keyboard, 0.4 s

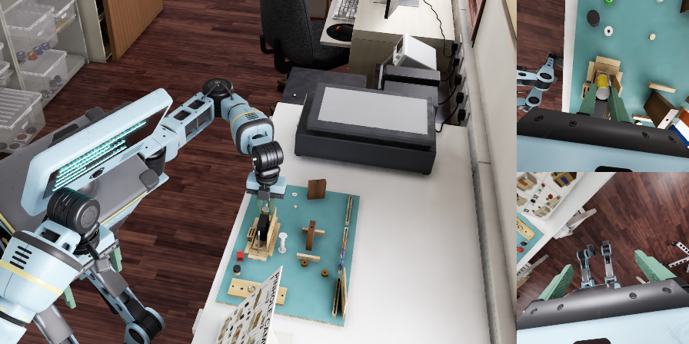R -326 924 732, 0 100 0, -62 0 -79, 110. L 38 1170 1209, 0 100 1, 98 0 -22, 23. Base. Camera 1257, 1 65 76, 100 -1 0

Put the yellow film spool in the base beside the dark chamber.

L> f8 x6
